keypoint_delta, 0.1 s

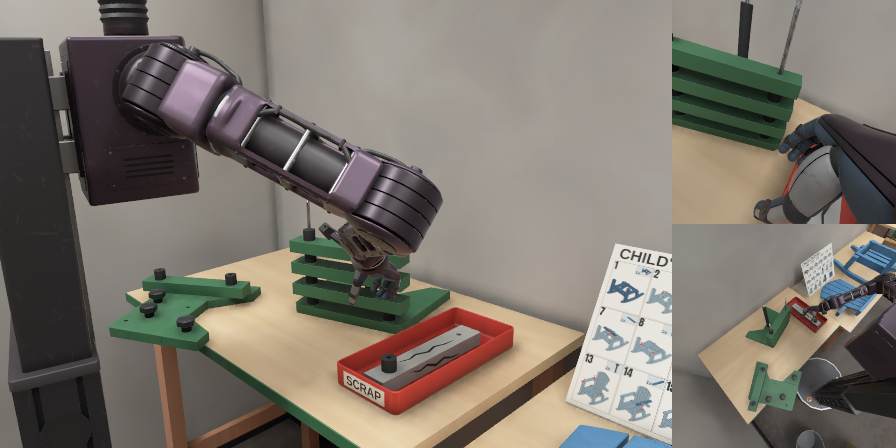R 41 407 1010, -29 91 30, 69 -1 72, 53, tips 13 6 104, 18 72 106, 3 72 105, -10 72 102, -23 74 92. Base. Camera 1290, -1 26 97, 100 4 0

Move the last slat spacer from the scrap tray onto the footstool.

R519524446500499505504500500t500500500i500501500m500500500l499499500 B500500500
